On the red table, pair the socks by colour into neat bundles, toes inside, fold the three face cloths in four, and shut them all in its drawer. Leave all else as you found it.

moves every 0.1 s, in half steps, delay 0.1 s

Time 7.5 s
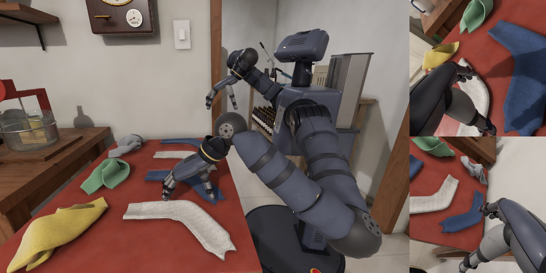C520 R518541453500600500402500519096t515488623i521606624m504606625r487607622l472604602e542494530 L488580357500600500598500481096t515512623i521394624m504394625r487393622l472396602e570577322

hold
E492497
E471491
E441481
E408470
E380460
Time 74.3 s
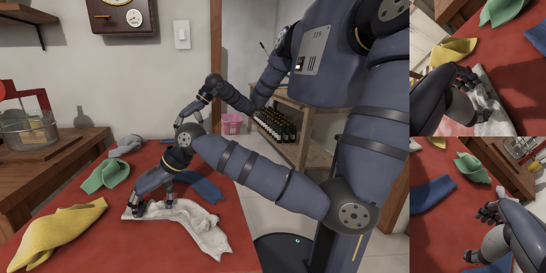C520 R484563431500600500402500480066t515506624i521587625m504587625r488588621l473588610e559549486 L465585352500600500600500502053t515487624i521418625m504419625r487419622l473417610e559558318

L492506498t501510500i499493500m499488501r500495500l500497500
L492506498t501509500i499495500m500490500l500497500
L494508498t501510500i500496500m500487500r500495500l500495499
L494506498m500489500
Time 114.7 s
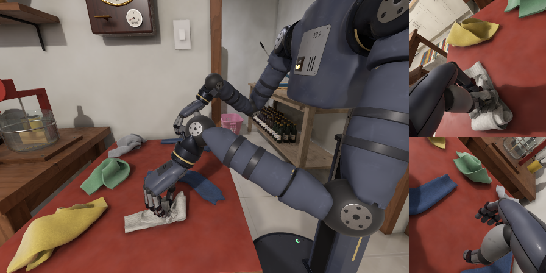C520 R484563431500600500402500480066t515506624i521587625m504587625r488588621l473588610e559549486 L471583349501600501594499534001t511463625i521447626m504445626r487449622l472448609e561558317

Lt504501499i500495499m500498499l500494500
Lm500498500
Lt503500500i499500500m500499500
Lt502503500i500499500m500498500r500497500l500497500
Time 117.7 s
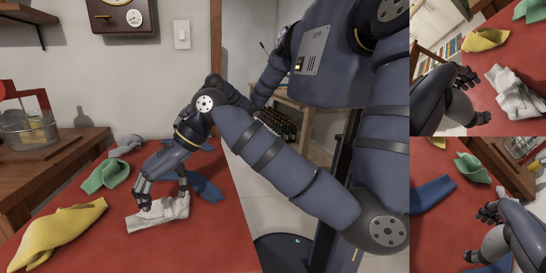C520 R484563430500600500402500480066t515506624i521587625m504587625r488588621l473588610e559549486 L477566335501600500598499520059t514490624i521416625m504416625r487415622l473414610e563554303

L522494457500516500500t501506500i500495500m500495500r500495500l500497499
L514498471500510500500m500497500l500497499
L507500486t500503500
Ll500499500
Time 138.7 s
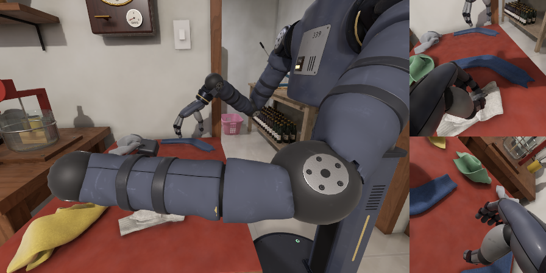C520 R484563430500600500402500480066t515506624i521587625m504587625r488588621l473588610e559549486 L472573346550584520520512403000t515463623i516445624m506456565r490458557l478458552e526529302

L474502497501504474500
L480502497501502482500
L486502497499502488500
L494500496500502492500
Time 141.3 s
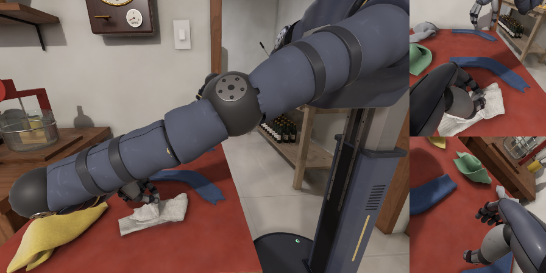C520 R484563430500600500402500480066t515506624i521587625m504587625r488588621l473588610e559549486 L468573345565574520519509402000t515463623i516445624m506456565r490458557l478458552e510513321

hold
hold
hold
hold
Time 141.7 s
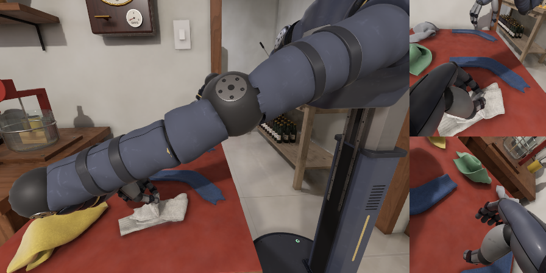C520 R484563430500600500402500480066t515506624i521587625m504587625r488588621l473588610e559549486 L468573345565574520519509402000t515463623i516445624m506456565r490458557l478458552e510513321

hold
hold
hold
L496502500498500506500e513520477
L492502498497500512500e530538456
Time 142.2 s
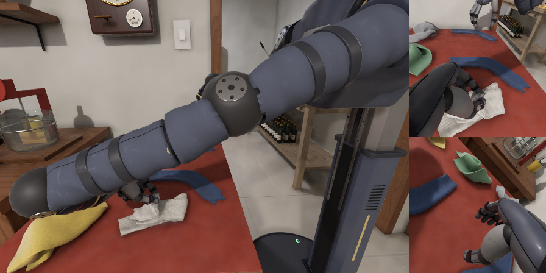C520 R484563431500600500402500480066t515506624i521587625m504587625r488588621l473588610e559549486 L467573345564574520519509402000t515463623i516445624m506456565r490458557l478458552e511514319

L490502497495498520500e539546442
L484504497494496528500
L482510497492496532500
L480514497494496534500
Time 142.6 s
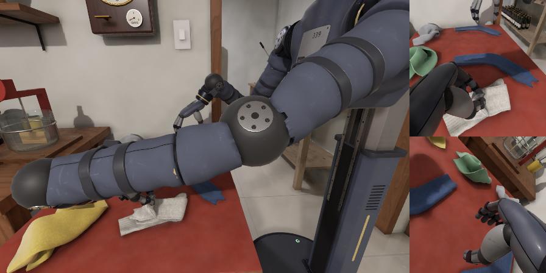C520 R484563430500600500402500480066t515506624i521587625m504587625r488588621l473588610e559549486 L464574345550585517519508402000t515463623i516445624m506456565r490458557l478458552e518523308

L480516497494496532500
L482518497496498528500
L488516499497498520500
L492512498499498512500
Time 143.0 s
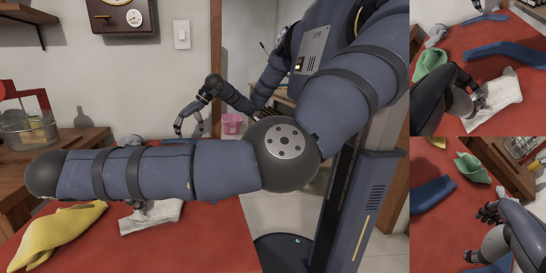C520 R484563430500600500402500480066t515506624i521587625m504587625r488588621l473588610e559549486 L459578344530594514519509402000t515463623i516445624m506456565r490458557l478458552e523527304

L496506498
hold
hold
hold
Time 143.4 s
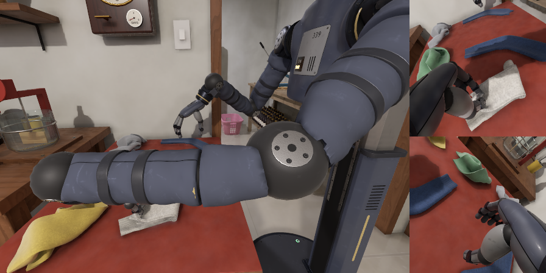C520 R484563430500600500402500480066t515506624i521587625m504587625r488588621l473588610e559549486 L458579344527595514520509402000t515463623i516445624m506456565r490458557l478459552e524527303

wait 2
Lt500498500i500502500r500500501l501501501
Lt500501501i500499501m500500504r500500503l501502503
Lt500506501i499493501r500501504l501503504
Lt500507501i499492501m500500508r500502507l500501505
Lt500506501i499493501
Lm500500505r500501504l500500503
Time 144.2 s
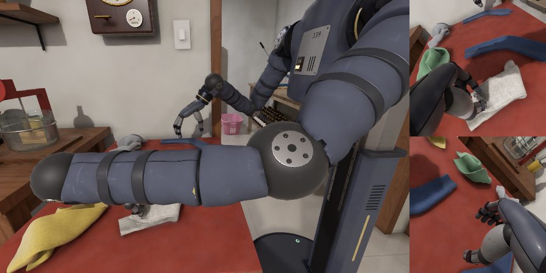C520 R484563430500600500402500480066t515506624i521587625m504587625r488588621l473588610e559549486 L458579344527595514520509402007t515469624i515437625m506456572r490460564l478461557e524527303

Lt500505500i500496500r500500502
hold
Lt500503500
hold
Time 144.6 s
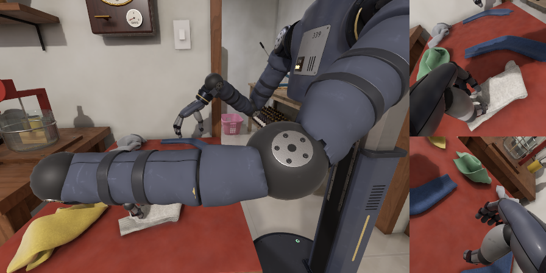C520 R484563430500600500402500480066t515506624i521587625m504587625r488588621l473588610e559549486 L458579344527595514520509402014t515473624i516434625m506456574r490460566l478461559e524527303

Lt500503500i499496500
Lt500503500
hold
hold
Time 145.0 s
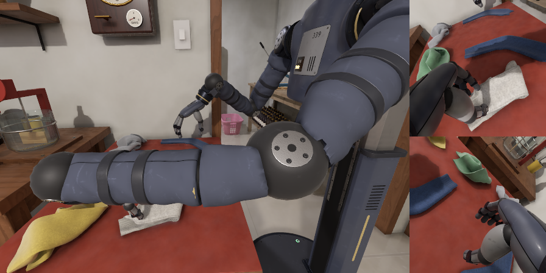C520 R484563430500600500402500480066t515506624i521587625m504587625r488588621l473588610e559549486 L458579344527595514520509402018t515476624i515430625m506456574r490460566l478461559e524527303

Lt500504500i500496500
hold
hold
hold
Lt500504500i500497500
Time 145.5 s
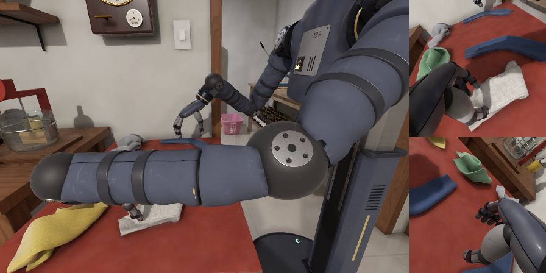C520 R484563430500600500402500480066t515506624i521587625m504587625r488588621l473588610e559549486 L458579344527595514520509402024t515480624i515426625m506456574r490460566l478461559e524527303

hold
hold
hold
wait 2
L502492502498500502500t500501500i500498500
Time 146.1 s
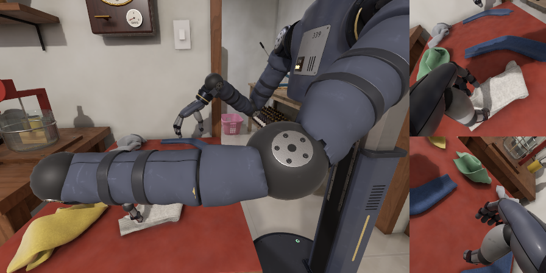C520 R484563430500600500402500480066t515506624i521587625m504587625r488588621l473588610e559549486 L458579344527595514520509402029t515483624i515424625m506456574r490460566l478461559e524527303

L504484500498500504500t500504500i500496500
L506472498497498510500i500495500
L508464496493498514500i500497500
L512464493491498519500t501505500i500495500
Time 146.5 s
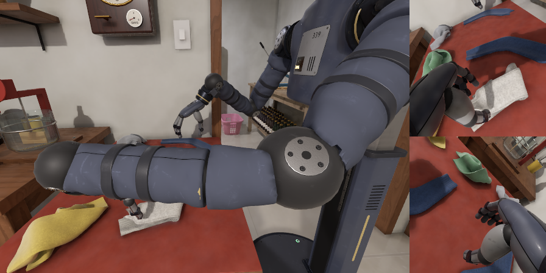C520 R484563430500600500402500480066t515506624i521587625m504587625r488588621l473588610e559549486 L459574343520597511520507402034t514487624i515419625m506456574r490460566l478461559e527528298

L516470491489498521500t501504500i500497500
L519480487489500521500t500506500i500495500
L519488483487500521500t500503500
L515494485489500517500t500503500i500497500
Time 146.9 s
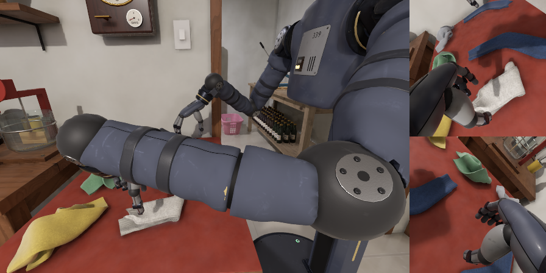C520 R484563430500600500402500480066t515506624i521587625m504587625r488588621l473588610e559549486 L462569340505600503520502402042t515492624i515414625m506456574r490460566l478461559e535529289

L511498489493500510500
hold
hold
hold
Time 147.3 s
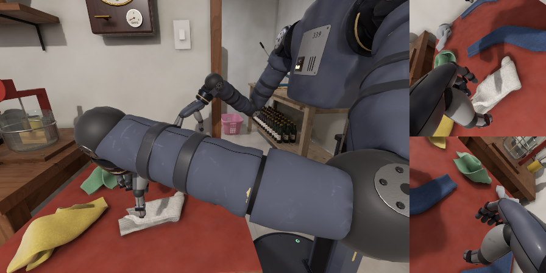C520 R484563430500600500402500480066t515506624i521587625m504587625r488588621l473588610e559549486 L463569339500600499520499402044t515494624i515413625m506456574r490460566l478461559e537529287

L496500504
L492502506t500502500i500498500
L485506513500498500500
L477512519500496500500t500503500i500498500
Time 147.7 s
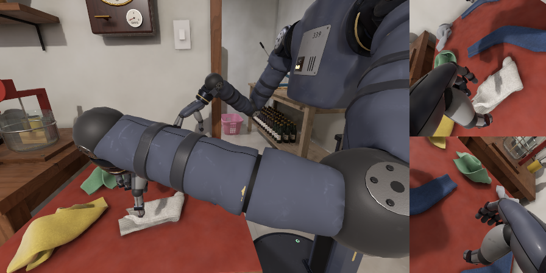C520 R484563430500600500402500480066t515506624i521587625m504587625r488588621l473588610e559549486 L462569340500600500520499402045t515494624i515412625m506456574r490460566l478461559e537529288

L475516523502496502500
L475520523502496502500i500499500
L481522517i500499500
L487526513
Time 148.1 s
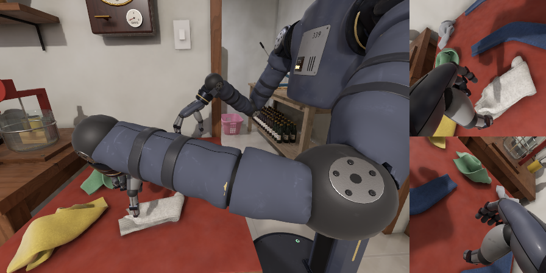C520 R484563431500600500402500480066t515506624i521587625m504587625r488588621l473588610e559549486 L457574345500600500523500403048t515496624i515410625m506456574r490460566l478461559e533531294

L492530508
L496534506
L498534504
L498532504
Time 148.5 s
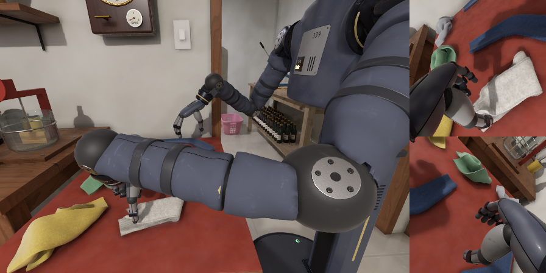C520 R484563430500600500402500480066t515506624i521587625m504587625r488588621l473588610e559549486 L455581347500600501523501403049t515497624i515410625m506456574r490460566l478461559e532532297

L498522502
L500514500
L500506500
hold
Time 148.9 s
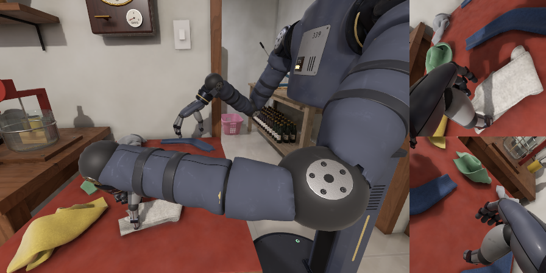C520 R484563430500600500402500480066t515506624i521587625m504587625r488588621l473588610e559549486 L455584347500600500523501403049t515497624i515410625m506456574r490460566l478461559e532533298

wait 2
Lt500495500i500505500m500500499r500500499
Lt500498500i500502500m500501500r501500500
Lt500495500i500504500m500500499r500500499
Lt500498500m500500501r500500501
Lt500496500i500504500m499500500r499500500
Lm500500501l500500501
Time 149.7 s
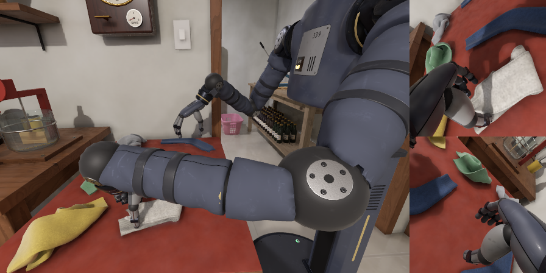C520 R484563430500600500402500480066t515506624i521587625m504587625r488588621l473588610e559549486 L455584347499600500523501403042t515492624i515414625m506456574r490460566l478461559e532533298

Lt500497500i500503500m500500499
Lt500493500i501507500m500500497r500499498l501499498
Lt499500500i500501500m499500500r501500500l501500500
Lt500496500i500505500m500501500r501500500l501500499
Lt500501500i500499500m500500502r500500501l500500501
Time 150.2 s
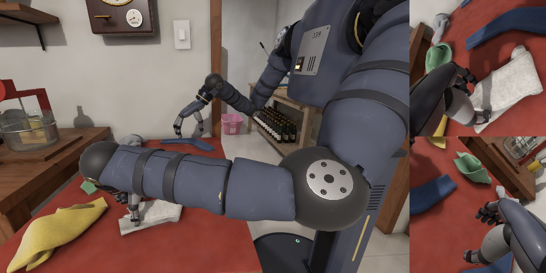C520 R484563430500600500402500480066t515506624i521587625m504587625r488588621l473588610e559549486 L455584347499600500523501403034t515487624i515420625m506457573r490460565l479461559e532533298

Lt500497500i500502500l500500501
Lt500497500i500504500
Li500503500
Lt500497500i500503500
Lt500493499i500507499m500500497r500500498l500500498
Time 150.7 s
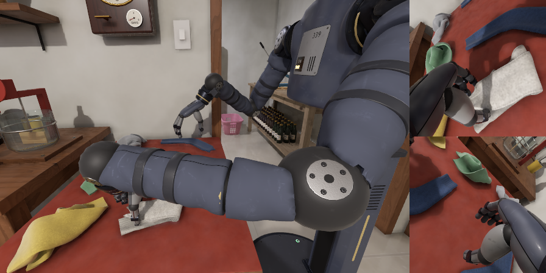C520 R484563430500600500402500480066t515506624i521587625m504587625r488588621l473588610e559549486 L455584347500600500523501403029t515484624i515424626m506456574r490460566l479461560e532533298

Lt500499500i500501500m501500500r500501500l501500500
Lt500496499i500505499m500500499r500500499l500500499
Lt500500501i500499500m500500502r500500501l500500501
Lt500497500i500504500m500500501
Li500501501m500500501
Lt500497500i500502500
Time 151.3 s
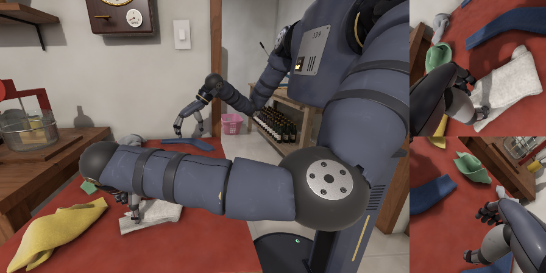C520 R484563430500600500402500480066t515506624i521587625m504587625r488588621l473588610e559549486 L455584347500600500523501403022t515479624i515429625m506457574r490460566l478461559e532533298

Lt501492499i501507499m500500498r500500498l501500498
Lt500497500i500502500m500500501r500500501l501500500
Lt500498500i500503500m500499500r500500499
Lt500495499i500506499m500500498r500500498l500500499
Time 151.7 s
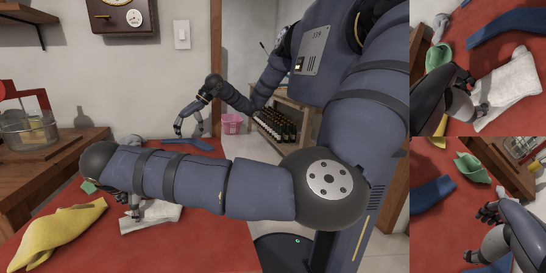C520 R484563430500600500402500480066t515506624i521587625m504587625r488588621l473588610e559549486 L455584347499600500523501403015t516474624i516432625m506457574r490460566l479461559e532533298

Lt500493499i500508498l500500497
Lm500500497r500500497
Lt500495499i500505499m500500497r500500497l501499497
Lm500500497r500500497
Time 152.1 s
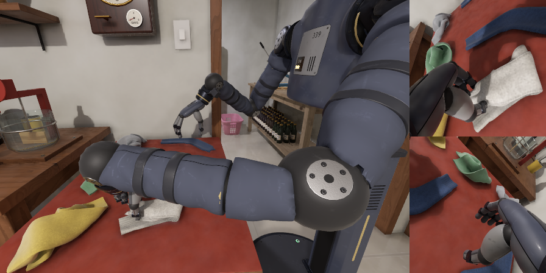C520 R484563430500600500402500480066t515506624i521587625m504587625r488588621l473588610e559549486 L455584347499600500523501403006t516468623i516439624m506457571r490460563l479461556e532533298

Lt500497500i500503500m500500497r500500497l501499498
Lt500497500i500503500m500500497r500500497l500500498
Li500503500m500500497l500500498
Lt500497499i501504499m500500497r500499497l500500498
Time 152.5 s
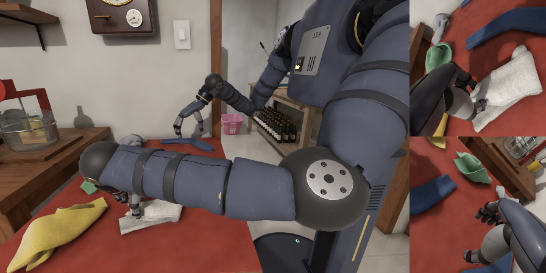C520 R484563430500600500402500480066t515506624i521587625m504587625r488588621l473588610e559549486 L455584347500600500523501403001t516465623i516442624m507457566r490460559l479460553e532533298

Lt500496499i501504499l500499498
Lm500499498
Lr499499499
Lm500499499l500499499
Li500503499m500499499r500498499
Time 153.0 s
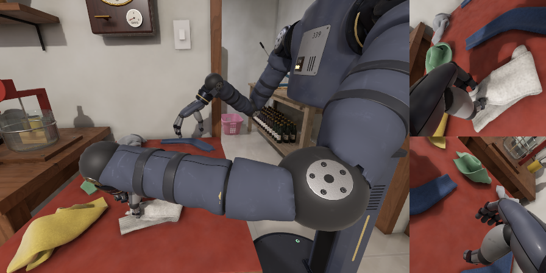C520 R484563430500600500402500480066t515506624i521587625m504587625r488588621l473588610e559549486 L455584347500600500523501403000t516464623i516444624m507455562r490457556l478458550e532533298

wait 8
L502498500
L502494500
L504490500
L506484502
L508480502
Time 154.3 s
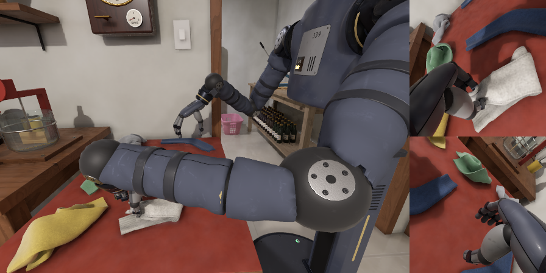C520 R484563430500600500402500480066t515506624i521587625m504587625r488588621l473588610e559549486 L456583347499600500523501403000t516464623i516444624m507455562r490457556l478458550e533533297

L510478501
L510478501
L510478501
L508480502
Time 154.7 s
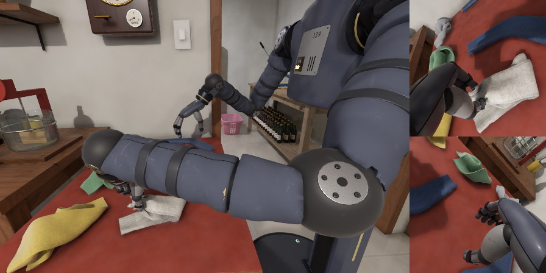C520 R484563430500600500402500480066t515506624i521587625m504587625r488588621l473588610e559549486 L458578347499600500523501403000t516464623i516444624m507455562r490457556l478458550e534533295

L508482502
L506488502
L504492500500500498500
hold
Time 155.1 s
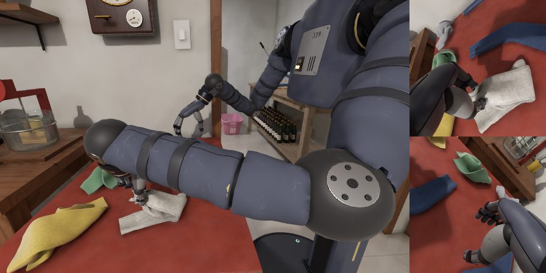C520 R484563430500600500402500480066t515506624i521587625m504587625r488588621l473588610e559549486 L459575347499600500523500403000t516464623i516444624m507455562r490457556l478458550e534532294

hold
hold
hold
L502498502
L506496502
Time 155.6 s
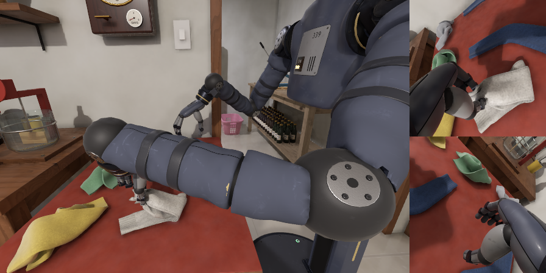C520 R484563430500600500402500480066t515506624i521587625m504587625r488588621l473588610e559549486 L459574348500600500523500403000t516464623i516444624m507455562r490457556l478458550e534532294

L512494503
L518492505
L522490505
L524488505e513496481
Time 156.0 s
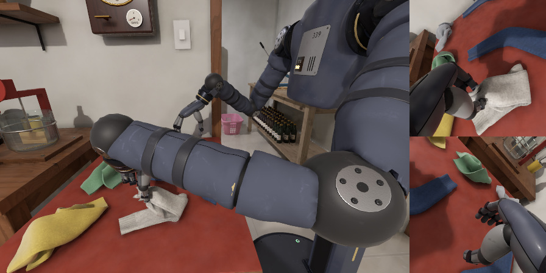C520 R484563430500600500402500480066t515506624i521587625m504587625r488588621l473588610e559549486 L463573348500600500523500403000t516464623i516444624m507455562r490457556l478458550e536533292

L524486507
L524486507
L522488507
L518490505
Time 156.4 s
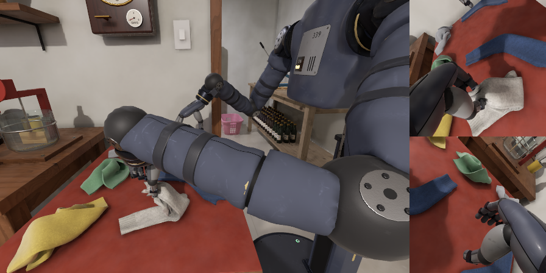C520 R484563430500600500402500480066t515506624i521587625m504587625r488588621l473588610e559549486 L468570350500600500523500403000t516464623i516444624m507455562r490457556l478458550e539532288

L514494503
L508496502
hold
hold
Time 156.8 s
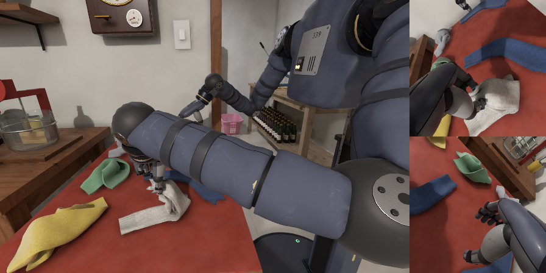C520 R484563430500600500402500480066t515506624i521587625m504587625r488588621l473588610e559549486 L470569350500600500523500403000t516464623i516444624m507455562r490457556l478458550e540532287

hold
L496500500
L492502498
L484506495
L473510491
L469514492
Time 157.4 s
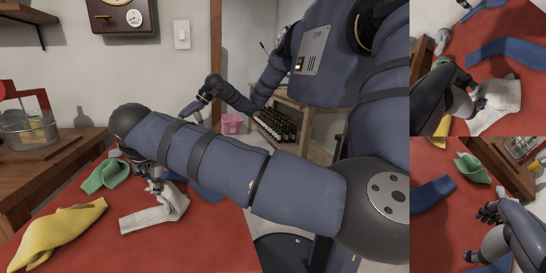C520 R484563430500600500402500480066t515506624i521587625m504587625r488588621l473588610e559549486 L468570350500600500523500403000t516464623i516444624m507455562r490457556l478458550e539532288

L468518492
L469522492
L472524494
L476528493
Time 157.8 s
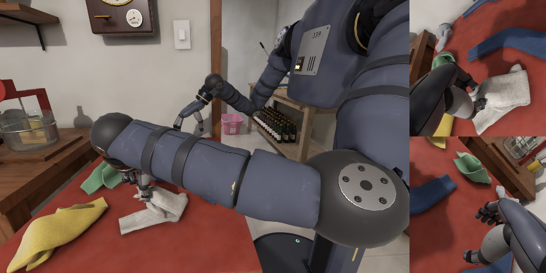C520 R484563430500600500402500480066t515506624i521587625m504587625r488588621l473588610e559549486 L461574348501600500523500403000t516464623i516444624m507455562r490457556l478458550e534532293

L478528493
L482530497
L484528497
L490520499
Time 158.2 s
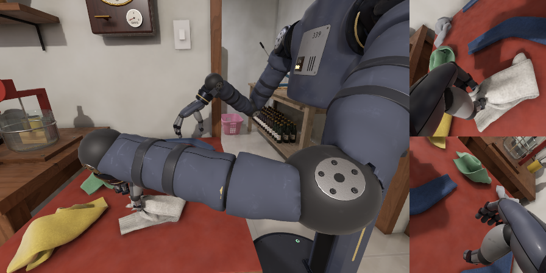C520 R484563430500600500402500480066t515506624i521587625m504587625r488588621l473588610e559549486 L456580347500600501523500403000t516464623i516444624m507455562r490457556l478458550e532532297

L496512498
hold
L500502500
hold
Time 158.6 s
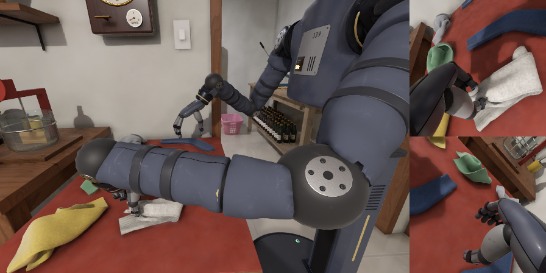C520 R484563430500600500402500480066t515506624i521587625m504587625r488588621l473588610e559549486 L455583346500600500523500403000t516464623i516444624m507455562r490457556l478458550e531532298

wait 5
Lr499500500
Lt500499500i500501500m500500502r499501502l500501501
Lt499505501i499494501m500502507r500502507l501501503
Lt499509502i499490502m499501510r500502506l501502507
Li499490501m499501508l500502505
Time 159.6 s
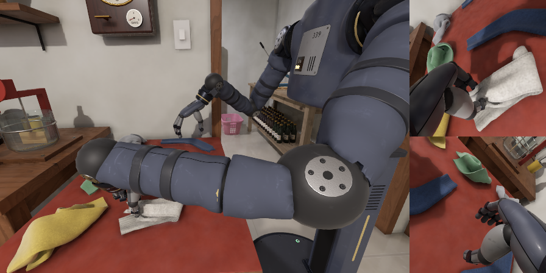C520 R484563430500600500402500480066t515506624i521587625m504587625r488588621l473588610e559549486 L455583346500600500523500403005t515468624i516439625m507457569r490459561l479460554e531532298

Li499495501m500500505r500500502l500501503
Lt500502500r500500502l500500502
Lm500500502r500500502
Lt500503500i500498500r500500502
Li500497500r500500502l500500502
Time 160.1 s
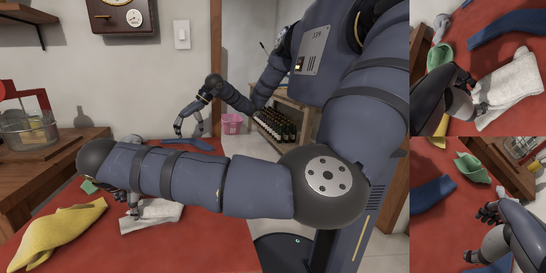C520 R484563430500600500402500480066t515506624i521587625m504587625r488588621l473588610e559549486 L455583346500600500523500403013t515473624i515433626m506457574r490460564l478461558e531532298

Lt500503500
hold
Ll501500500
hold
Lt500503500i500497500
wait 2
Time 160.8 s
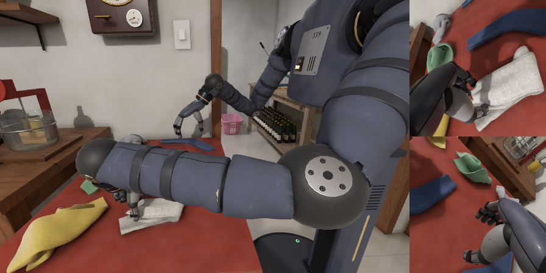C520 R484563430500600500402500480066t515506624i521587625m504587625r488588621l473588610e559549486 L455583346500600500523500403019t515477624i515429626m506456575r490459566l479461559e531532298

hold
Lt501503500i500497500
hold
hold
Lt500502500
